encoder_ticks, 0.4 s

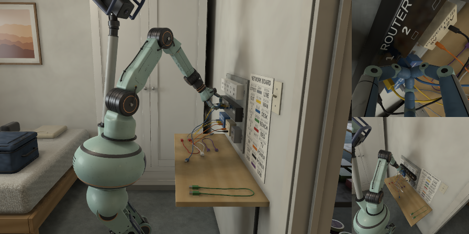R joints -31 26 101 -71 35 -80, 579 212 1031, 65 -19 -73, -72 14 -68, 0, tips 0 -8 131, 7 3 134, -8 2 134. Torso joints 285. Base. Camera -144 -1226 1344, 29 93 -23, 96 -30 1
1691,2347,3201,1238,2449,1137,0,0,-8,131,7,3,134,-8,2,134,285,0,0,2048

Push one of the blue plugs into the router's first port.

1705,2357,3179,1250,2443,1112,5,0,3,124,-13,-7,116,12,-7,116,285,0,0,2048
